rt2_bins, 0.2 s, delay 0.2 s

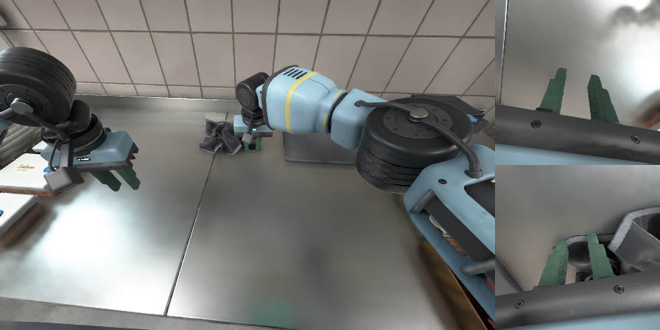R 668 11 15, 18 2 -98, -7 100 1, 26. L 425 272 109, 9 2 -100, -15 99 0, 29. Base. Head 3 46. Camera 203 4 406, 70 4 -72, 5 -100 0

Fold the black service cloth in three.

0 128 129 128 128 128 128 215 128 128 128 128 128 128 188 128 128 128 128 128
